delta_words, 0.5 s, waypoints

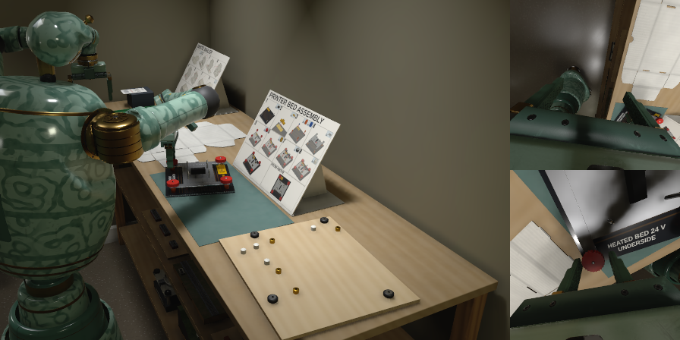R -285 677 1578, 0 100 0, 3 0 -100, 49. L -562 481 1671, 0 100 0, 94 0 34, 110. Base. Camera 720, 0 41 91, 100 -1 0

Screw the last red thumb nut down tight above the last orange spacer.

R right 0 ccw 59 close 40 L right 0 B500500500
